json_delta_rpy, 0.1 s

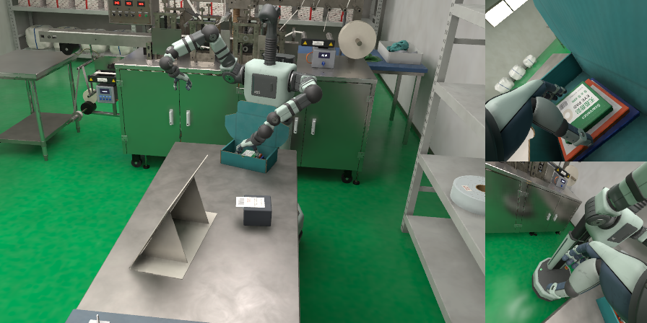R 295 -421 1088, -24 -21 -95, -75 66 4, 50, tips 13 6 104, 17 69 105, 3 69 105, -10 71 102. L 454 49 850, -24 -3 -97, 4 100 -4, 81, tips 13 12 102, 18 -87 105, 3 -91 105, -11 -92 101. Base. Camera 2385 793 1814, -83 -33 -44, -39 92 3

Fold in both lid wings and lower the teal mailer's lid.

{"right": {"grip": 0.54}}
